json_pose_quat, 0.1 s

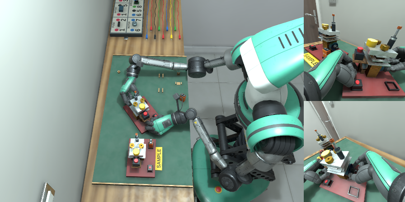R 593 -68 64, -43 63 -65, 83 56 -1, 12, tips 16 27 125, 15 65 126, 6 44 74, -10 40 66, -22 39 60. L 533 13 35, 69 -38 -62, -62 -76 -21, 0, tips 21 -44 80, 18 -49 125, 6 -44 75, -10 -40 66, -22 -38 60. Base. Camera 485 662 1157, 2 -57 -82, -100 -3 0
{"right": {"position": [0.593, -0.068, 0.064], "rotation": [0.373, -0.426, -0.801, -0.192], "gripper": 0.012, "thumb": [0.016, 0.027, 0.125], "index": [0.015, 0.065, 0.126], "middle": [0.006, 0.044, 0.074], "ring": [-0.010, 0.040, 0.066], "little": [-0.022, 0.039, 0.060]}, "left": {"position": [0.533, 0.013, 0.035], "rotation": [0.051, 0.832, -0.343, 0.433], "gripper": 0.000, "thumb": [0.021, -0.044, 0.080], "index": [0.018, -0.049, 0.125], "middle": [0.006, -0.044, 0.075], "ring": [-0.010, -0.040, 0.066], "little": [-0.022, -0.038, 0.060]}, "base": [0.000, 0.000, 0.000]}

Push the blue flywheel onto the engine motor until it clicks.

{"right": {"position": [0.592, -0.065, 0.062], "rotation": [0.376, -0.420, -0.803, -0.194], "gripper": 0.013, "thumb": [0.020, 0.026, 0.125], "index": [0.016, 0.064, 0.125], "middle": [0.006, 0.044, 0.073], "little": [-0.021, 0.039, 0.059]}, "left": {"position": [0.535, 0.009, 0.030], "rotation": [0.059, 0.832, -0.346, 0.429], "index": [0.019, -0.042, 0.122], "middle": [0.007, -0.043, 0.074], "little": [-0.022, -0.039, 0.060]}}
